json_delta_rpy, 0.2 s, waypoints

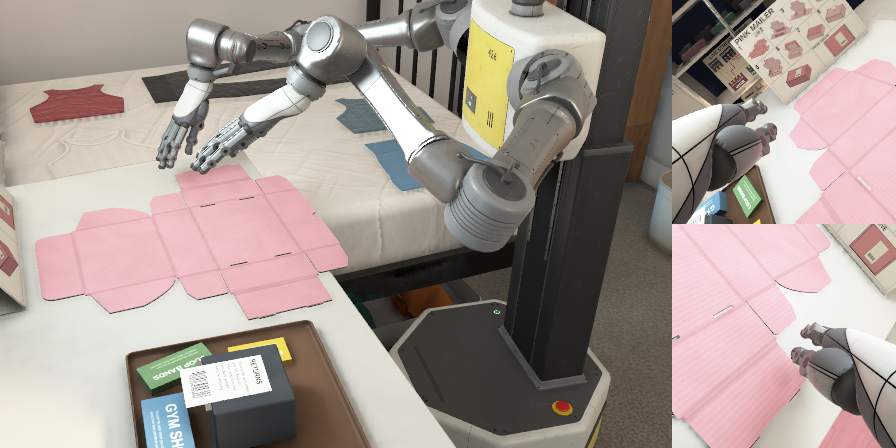R 684 -192 854, -34 -15 -93, 84 38 -38, 39, tips 30 105 101, 29 155 104, 5 165 110, -19 156 105. L 621 261 1011, 0 0 -100, -100 0 0, 40, tips 30 -105 101, 29 -155 104, 5 -166 110, -19 -156 106. Base. Camera 779 1400 1578, -20 -84 -51, -97 23 1

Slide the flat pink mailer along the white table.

{"right": {"position": {"x": -0.5, "y": 0.2, "z": 0.3}, "thumb": {"thumb_x": 0.1, "thumb_y": -0.7, "thumb_z": 0.6}, "index": {"index_x": 0.0, "index_y": 0.0, "index_z": 0.9}}, "left": {"position": {"x": -2.2, "y": 7.6, "z": -15.0}, "rotation": {"roll": 0.1, "pitch": 2.3, "yaw": -0.5}, "grip": 0.39, "thumb": {"thumb_x": 0.1, "thumb_y": 0.5, "thumb_z": 0.7}, "index": {"index_x": 0.0, "index_y": 0.0, "index_z": -0.1}, "middle": {"middle_x": 0.1, "middle_y": -0.1, "middle_z": -0.2}, "ring": {"ring_x": -0.1, "ring_y": -0.1, "ring_z": -0.2}}, "base": {"forward": 0.0, "left": -0.3, "turn_left": 0.0}}
